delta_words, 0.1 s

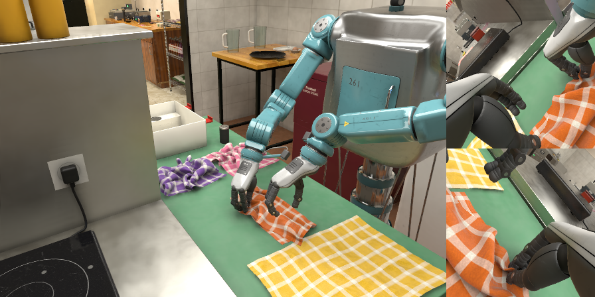R 43 584 814, 0 100 -1, -60 -1 -80, 0, tips 15 35 126, 21 50 125, 4 49 126. L 140 515 716, 0 100 0, 92 0 39, 45, tips 15 -16 124, 21 -77 125, 4 -77 125. Base. Camera 601, -1 44 90, 100 3 0

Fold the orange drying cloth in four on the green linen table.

R down 3 away 2 tipaway 0t502522492i499490495m501492496 L right 0 close 1t500500500i500500500m500500500 B500500500
